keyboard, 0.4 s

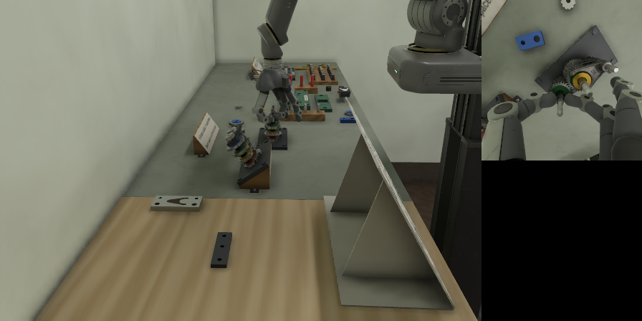R 93 468 1464, 0 100 0, 75 0 66, 12, tips 0 -21 158, 30 97 176, 0 15 160, -30 95 176. Base. Camera 552, -1 38 92, 100 3 0

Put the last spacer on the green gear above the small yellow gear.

> r10 x1 thumb 0 -9 4 middle 0 13 6
